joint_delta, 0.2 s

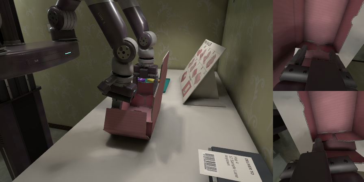R joints -13 46 27 80 4 39 -81, 429 -92 79, -22 0 -98, 98 0 -22, 0. L joints -9 42 33 75 0 32 -81, 479 125 82, -5 1 -100, -100 -1 5, 79. Torso joints 816. Base. Camera 647 -552 365, -27 89 -37, 96 28 -3

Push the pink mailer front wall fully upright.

R504479496511508514520501 L497484528526494436508501 T499 B500500500
